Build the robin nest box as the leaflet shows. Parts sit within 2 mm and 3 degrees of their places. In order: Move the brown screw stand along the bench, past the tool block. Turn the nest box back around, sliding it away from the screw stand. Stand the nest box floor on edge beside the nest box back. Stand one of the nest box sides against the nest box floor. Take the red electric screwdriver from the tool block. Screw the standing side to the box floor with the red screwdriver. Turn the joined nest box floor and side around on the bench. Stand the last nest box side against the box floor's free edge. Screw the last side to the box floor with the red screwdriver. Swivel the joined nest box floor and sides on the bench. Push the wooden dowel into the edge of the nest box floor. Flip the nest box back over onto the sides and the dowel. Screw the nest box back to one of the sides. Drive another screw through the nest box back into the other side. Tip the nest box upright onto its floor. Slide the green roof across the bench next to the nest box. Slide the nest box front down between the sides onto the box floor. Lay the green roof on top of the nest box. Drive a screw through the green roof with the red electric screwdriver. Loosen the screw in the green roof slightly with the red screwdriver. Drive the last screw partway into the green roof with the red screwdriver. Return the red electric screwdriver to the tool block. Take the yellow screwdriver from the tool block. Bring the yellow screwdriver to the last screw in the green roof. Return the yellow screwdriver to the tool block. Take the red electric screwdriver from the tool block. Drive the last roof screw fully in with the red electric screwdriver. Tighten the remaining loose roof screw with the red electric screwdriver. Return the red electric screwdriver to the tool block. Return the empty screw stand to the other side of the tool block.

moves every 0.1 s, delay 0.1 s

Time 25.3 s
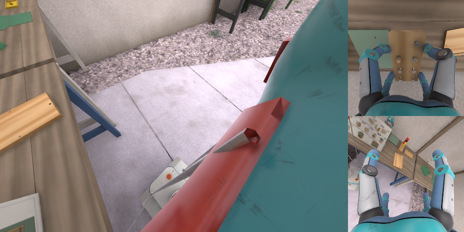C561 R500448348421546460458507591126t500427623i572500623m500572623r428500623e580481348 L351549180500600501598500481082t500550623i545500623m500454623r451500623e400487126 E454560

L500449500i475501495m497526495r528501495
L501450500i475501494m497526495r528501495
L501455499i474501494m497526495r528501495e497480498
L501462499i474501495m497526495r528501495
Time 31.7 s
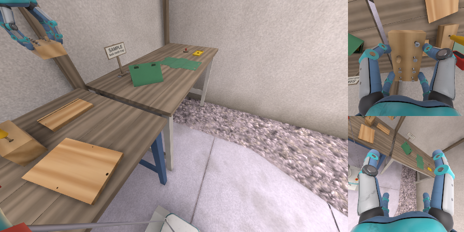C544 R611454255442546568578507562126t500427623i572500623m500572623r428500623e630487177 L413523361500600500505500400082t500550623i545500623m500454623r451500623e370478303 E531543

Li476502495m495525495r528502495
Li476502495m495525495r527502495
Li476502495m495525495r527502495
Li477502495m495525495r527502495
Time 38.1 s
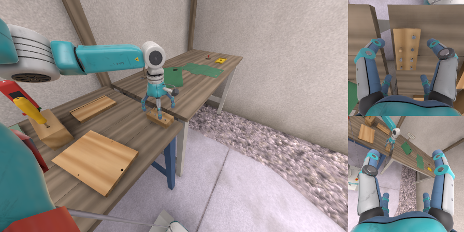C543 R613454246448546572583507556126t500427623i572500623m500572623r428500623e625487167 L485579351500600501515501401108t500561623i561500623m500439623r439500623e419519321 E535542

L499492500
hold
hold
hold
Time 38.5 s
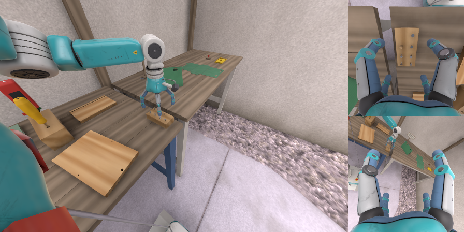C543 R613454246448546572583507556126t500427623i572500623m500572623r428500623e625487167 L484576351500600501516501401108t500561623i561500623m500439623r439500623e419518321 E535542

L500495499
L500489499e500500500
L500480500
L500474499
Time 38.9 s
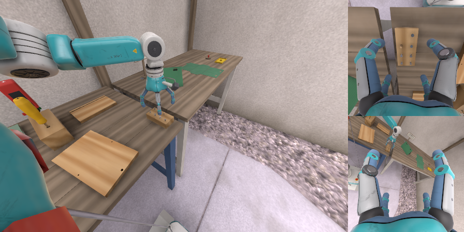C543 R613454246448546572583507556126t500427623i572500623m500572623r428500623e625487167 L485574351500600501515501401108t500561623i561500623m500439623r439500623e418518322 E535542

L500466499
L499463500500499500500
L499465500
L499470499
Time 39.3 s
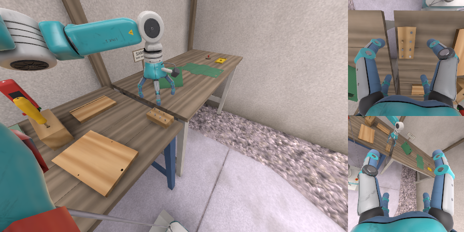C543 R613454246448546572583507556126t500427623i572500623m500572623r428500623e625487167 L485562351500600501516501401108t500561623i561500623m500439623r439500623e417514324 E535542

L500478499e498487508
L500485500e498488507
L500492500e499493503
hold
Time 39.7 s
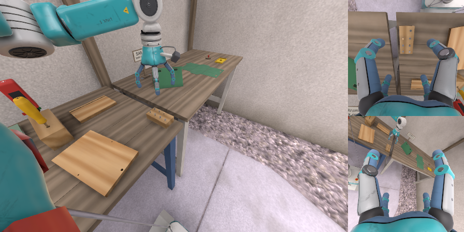C543 R613454246448546572583507556126t500427623i572500623m500572623r428500623e625487167 L485551351500600501516501401108t500561623i561500623m500439623r439500623e417508328 E535542

L499499499
hold
hold
B494500500
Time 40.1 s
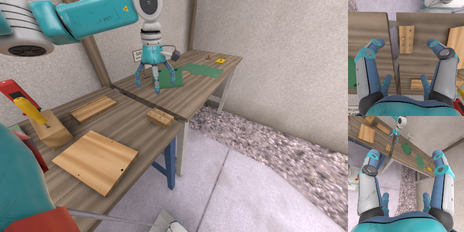C543 R613455246448546572583507556126t500427623i572500623m500572623r428500623e625487167 L485552351500600501516501401108t500561623i561500623m500439623r439500623e417508328 E535542

B483500500
B472500500
B462500500
B452500500
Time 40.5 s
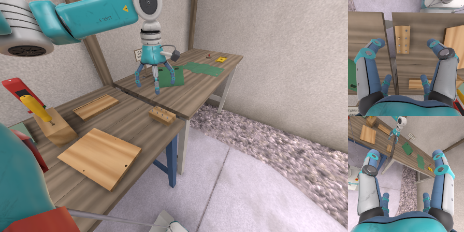C543 R613455246448546572583507556126t500427623i572500623m500572623r428500623e625487166 L484552351499600500516500401108t500561623i561500623m500439623r439500623e416508327 E535542

B444500501
B439500501
B435500501
B434500501
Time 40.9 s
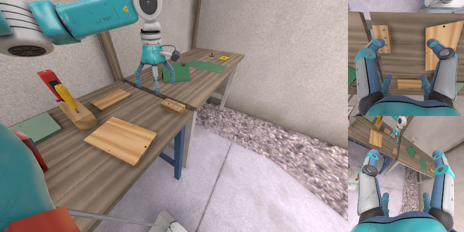C543 R613455246448546572583507556126t500427623i572500623m500572623r428500623e623487164 L484552351500600500516501401108t500561623i561500623m500439623r439500623e414508325 E535542

B435500501
B438500501
B444500501
B452500501
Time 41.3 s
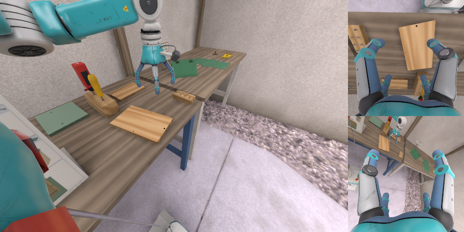C543 R613455246448546572583507556126t500427623i572500623m500572623r428500623e624487165 L485552351500600501516501401108t500561623i561500623m500439623r439500623e415508326 E535542

B461500501
B472500501
B484500501
hold
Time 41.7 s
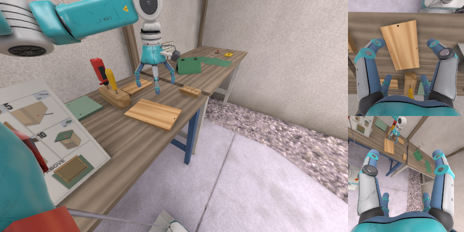C543 R613454246448546572583507556126t500427623i572500623m500572623r428500623e625487168 L485551351500600501516501401108t500561623i561500623m500439623r439500623e417508328 E535542

hold
hold
hold
hold
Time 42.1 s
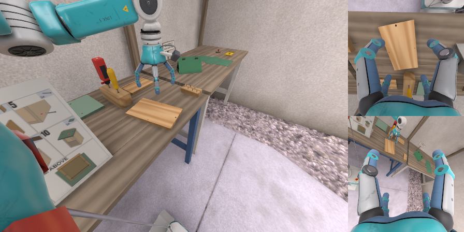C543 R613455246448546572583507556126t500427623i572500623m500572623r428500623e625487167 L484552351500600500516501401108t500561623i561500623m500439623r439500623e416508327 E535542

hold
hold
B500500500
L500499499
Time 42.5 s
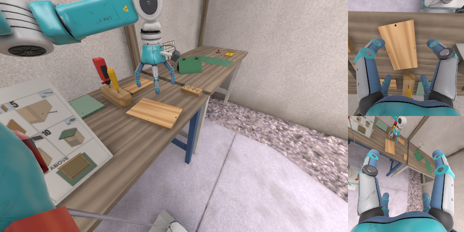C543 R613455246448546572583507556126t500427623i572500623m500572623r428500623e625487167 L485552351500600501516501401108t500561623i561500623m500439623r439500623e417508328 E535542

L501499497499499499500
L504500495497499497500e499499500
L507502493496498495500e498497501
L510503491494497494500e498497501
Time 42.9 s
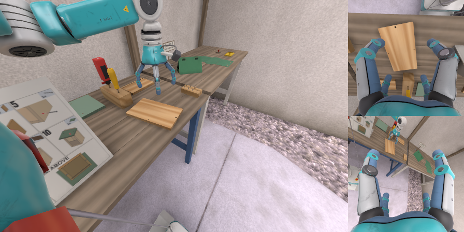C543 R613455246448546572583507556126t500427623i572500623m500572623r428500623e625487167 L486552350502600498517497402108t500561623i561500623m500439623r439500623e416507328 E535542

L512503488492495493500e499497501
L514502486491493491500e498497501
L517501484489492490500e497497501
L519500483487491489500e497495502
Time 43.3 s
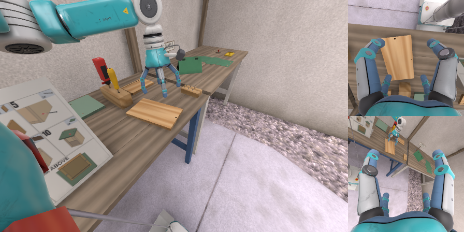C543 R613455246448546572583507556126t500427623i572500623m500572623r428500623e625487167 L491554345512599488523486404108t500561623i561500623m500439623r439500623e416507328 E535542

L520498482485488489500e497494502
L521496482483485488500e496494502
L523493483480482488500e496494502
L523491485478480488500e496494502
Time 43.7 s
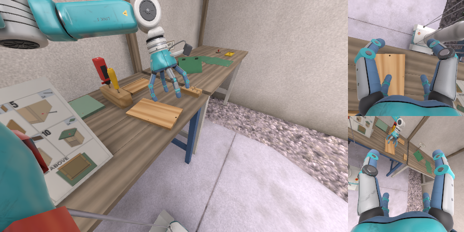C543 R613455246448546572583507556126t500427623i572500623m500572623r428500623e625487167 L501553336534589469537457418108t500561623i561500623m500439623r439500623e415503330 E535542

L524488490477477489500e497493502
L524486496475473490500e495493501
L524483502473470490500e495493501
L524480510471467489500e495494501
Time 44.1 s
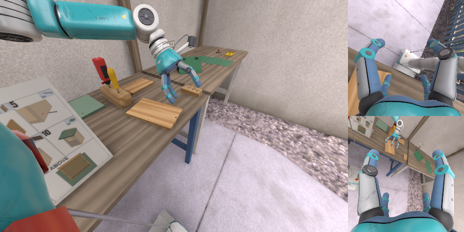C543 R613455246448546572583507556126t500427623i572500623m500572623r428500623e625487167 L511549332556571458551430450108t500561623i561500623m500439623r439500623e413501330 E535542

L525477518470465489500e495496500
L524476524469463489500e496497500
L522475529469463488500e497499499
L518476533469462488500e497502498
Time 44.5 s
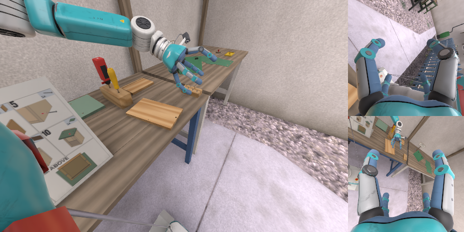C543 R613455246448546572583507556126t500427623i572500623m500572623r428500623e625487167 L524538341588540473546414522108t500561623i561500623m500439623r439500623e411498330 E535542

L512481537468462489500e498503498
L504488539466462490500e499504498
L497496541466462492500
L489506540465461494500
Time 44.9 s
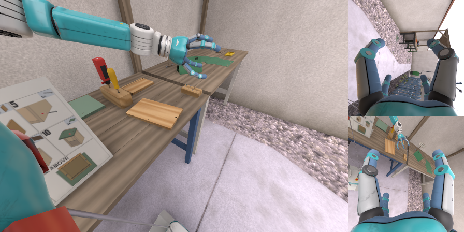C543 R613455246448546572583507556126t500427623i572500623m500572623r428500623e625487167 L529531358597523511506436576108t500561623i561500623m500439623r439500623e411499330 E535542

L481516536465461495500
L474526530465462498500e499507497
L469533522466463500500e499507497
L464538513466463503500
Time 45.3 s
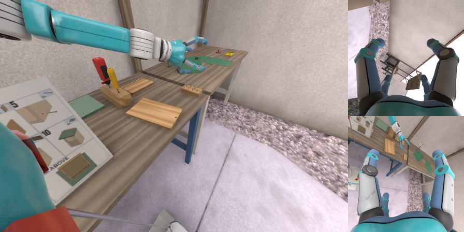C543 R613455246448546572583507556126t500427623i572500623m500572623r428500623e625487167 L522538373583532545461476589108t500561623i561500623m500439623r439500623e410501329 E535542

L460542503467464505500
L457544494467464506500
L456545486466464507500e502502499
L458541482467464506500e504498502
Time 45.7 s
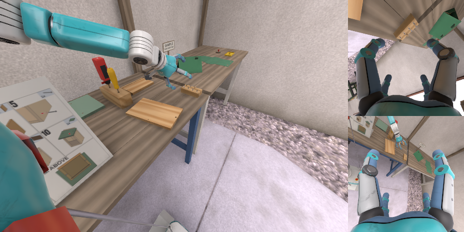C543 R613454246448546572583507556126t500427623i572500623m500572623r428500623e625487167 L502560375546568557416513552108t500561623i561500623m500439623r439500623e410502328 E535542

L464536482469464503500e506497504
L471529484472463500500e508496505
L477522488475463499500e510494506
L482517492479464498500e510493507
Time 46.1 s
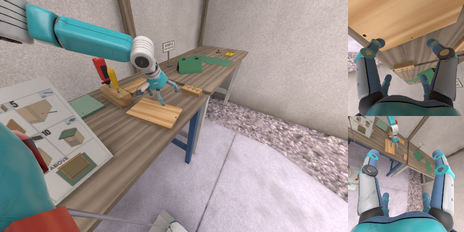C543 R613455246448546572583507556126t500427623i572500623m500572623r428500623e625487167 L487575368516592537402520494108t500561623i561500623m500439623r439500623e413501330 E535542

L485513495482465498500e509494506
L487508496485467498500e508494505
L490505497487470498500e508493505
L492504497489472499500e508494505
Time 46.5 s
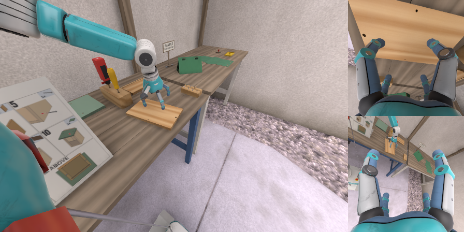C543 R613455246448546572583507556126t500427623i572500623m500572623r428500623e625487167 L480581365504598517419514443108t500561623i561500623m500439623r439500623e416498332 E535542

L494502498491475500500e507495504
L495500498492479500500e505496503
L495499499494483500500e503497502
L496499499495486500500e503497502
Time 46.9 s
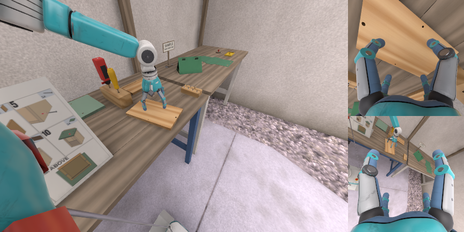C543 R613455246448546572583507556126t500427623i572500623m500572623r428500623e625487167 L478582364501600506442505419108t500561623i561500623m500439623r439500623e418496334 E535542

L497499499497489500500e502498501
L499498499498493500500
L499498499499497500500
hold
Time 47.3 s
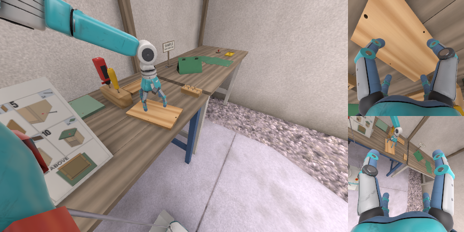C543 R613455246448546572583507556126t500427623i572500623m500572623r428500623e625487167 L477582364500600500456500410108t500561623i561500623m500439623r439500623e419496334 E535542

hold
hold
Lt500511500i508500500m500493500r493500500
Lt500521494i517500495m500483495r483500495
Lt500523491i525500489m500481493r476500490
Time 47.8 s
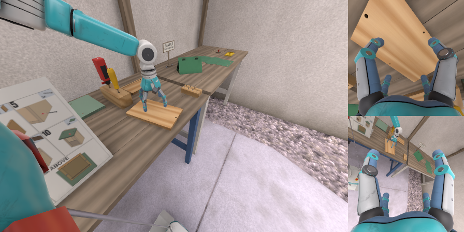C543 R613455246448546572583507556126t500427623i572500623m500572623r428500623e625487167 L477582364500600500457500410118t500567623i566500623m500436623r435500623e419496334 E535542

Lt500520489i523500488m500482493r477500489
Li517500490m500488495r483500491
Li511500493m500491496r489500493
Li508500495m500492496r491500494
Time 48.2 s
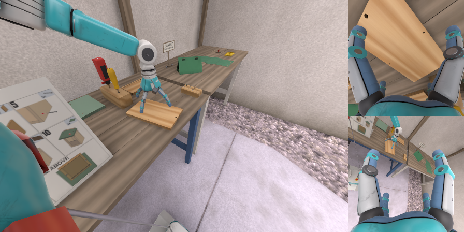C543 R613455246448546572583507556126t500427623i572500623m500572623r428500623e625487167 L477582364500600500457500410126t500590612i590500612m500416616r410500612e419496334 E535542

Li507500495r493500495
Lm500496498
hold
hold
L500502500
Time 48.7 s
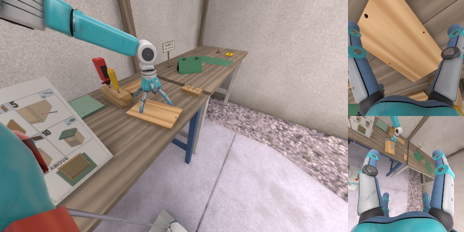C543 R613455246448546572583507556126t500427623i572500623m500572623r428500623e625487167 L477582364500600500457500410126t500591611i596500608m500408612r403500607e419496334 E535542

L500505500
L500509499
L501513498
L501518499
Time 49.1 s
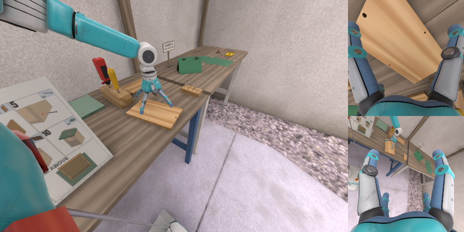C543 R613455246448546572583507556126t500427623i572500623m500572623r428500623e625487167 L477586364500600500457500410126t500591611i596500608m500408612r403500607e421498333 E535542

L501520500
L501518499
L501515499
L500510499
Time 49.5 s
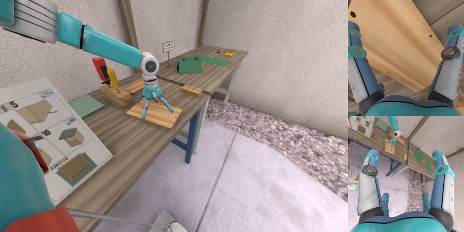C543 R613455246448546572583507556126t500427623i572500623m500572623r428500623e625487167 L478594364500600500457500410126t500591611i596500608m500408612r403500607e424503332 E535542

L499506499
L499502500
hold
hold
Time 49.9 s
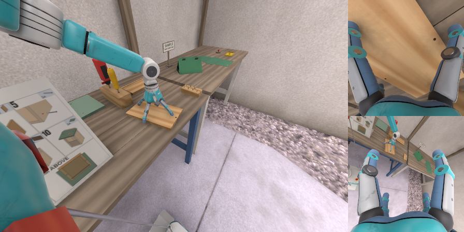C543 R613455246448546572583507556126t500427623i572500623m500572623r428500623e625487167 L477597364500600500457500410126t500591611i596500608m500408612r403500607e425505331 E535542

hold
hold
L500500499
L500501499
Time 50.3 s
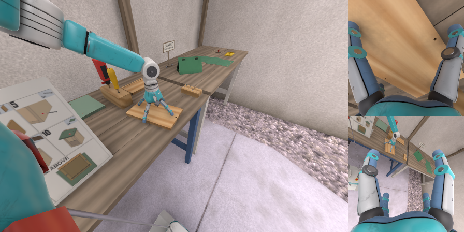C543 R613455246448546572583507556126t500427623i572500623m500572623r428500623e625487167 L478597364500600500457500410126t500591611i596500608m500408612r403500607e425505331 E535542

L500503499
L499503500
L499503500
L499503499i503500497r498500498
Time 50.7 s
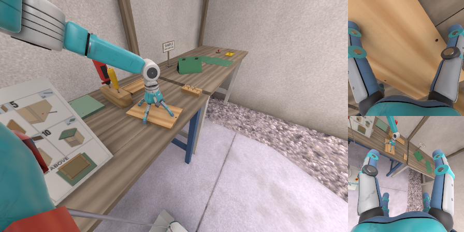C543 R613455246448546572583507556126t500427623i572500623m500572623r428500623e625487167 L478598364500600500457500410126t500591611i597500607m500408612r403500607e426505331 E535542

L499498499i504500497r497500498
Li505500496
Lr498500498
Li499500501r501500501
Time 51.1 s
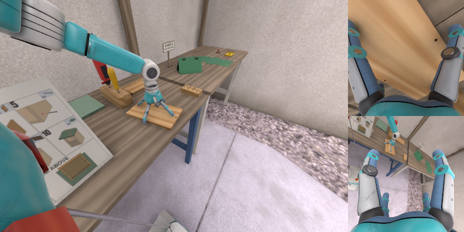C543 R613455246448546572583507556126t500427623i572500623m500572623r428500623e625487167 L477598364500600500457500410126t500591611i601500603m500408612r400500605e426505331 E535542

Li497500503
hold
Lt500503498m500508505r501500501
Lt500491506m500520511
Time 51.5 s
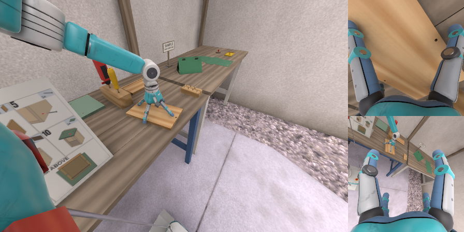C543 R613455246448546572583507556126t500427623i572500623m500572623r428500623e625487167 L478598364500600500457500410126t500591611i598500607m500409612r401500606e426505331 E535542

Lt500479512m500517509
Lt500480510m500515506
Lt500487506m500514504
Lt500490504m500518505
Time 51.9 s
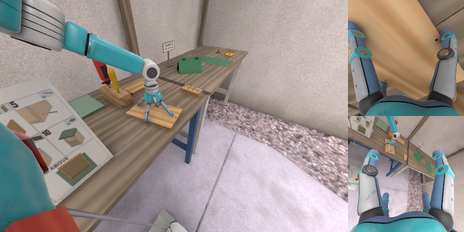C543 R613455246448546572583507556126t500427623i572500623m500572623r428500623e625487167 L477598364500600500457500410126t500581618i597500608m500420619r401500606e426505331 E535542

Lt500491504m500518506
hold
Lm500516506
Lt500489505
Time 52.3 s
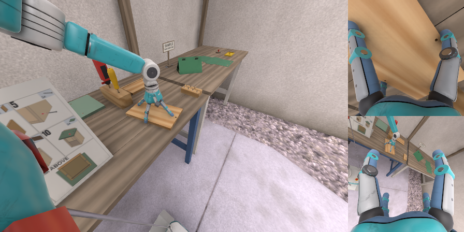C543 R613455246448546572583507556126t500427623i572500623m500572623r428500623e625487167 L477598364500600500457500410126t500582618i597500608m500422619r401500606e426505331 E535542

hold
hold
L500500499500502500500
L501500499500505500500
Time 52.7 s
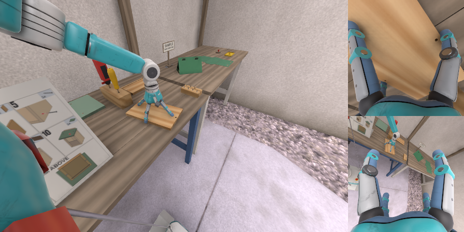C543 R613455246448546572583507556126t500427623i572500623m500572623r428500623e625487167 L477598364500600500456500410126t500582618i597500608m500422619r401500606e426505331 E535542

L502500498501509500500
L502500498501513500500
L502500497501517500500
L502500497501519500500
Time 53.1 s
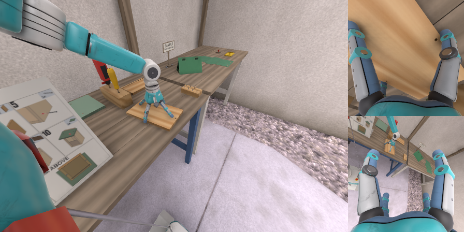C543 R613455246448546572583507556126t500427623i572500623m500572623r428500623e625487167 L478598363500600500447500415126t500582618i597500608m500422619r401500606e426505331 E535542

L502500497500520500500
L502500498500521500500
L503500497500521500500
L503500497500520500500
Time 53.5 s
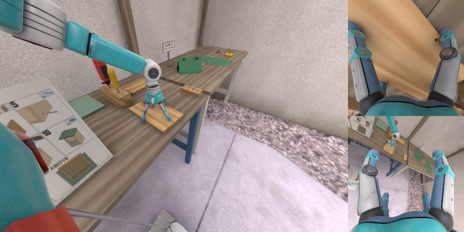C543 R613455246448546572583507556126t500427623i572500623m500572623r428500623e625487167 L479598363500600500424500435126t500582618i597500608m500422619r401500606e427505332 E535542

L503500497500520500500
L503500497501521500500
L503500496501521500500i501500499
L502500497500520500500
